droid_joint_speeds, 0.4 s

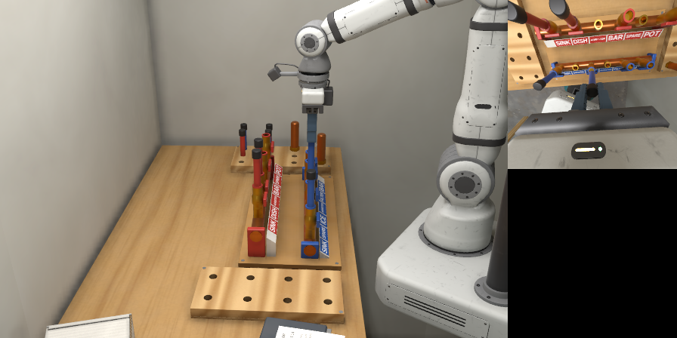R joints -17 -6 123 -1 63 -16, 390 97 250, 1 -1 -100, 54 -84 1, 19. Torso joints 473. Base. Camera -246 1136 749, 55 -71 -43, -80 -61 -2

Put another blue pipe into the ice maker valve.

[-0.01, 0.01, 0.02, 0.00, -0.04, 0.01, 1.00, 0.000, 0.000, 0.000, 0.000]
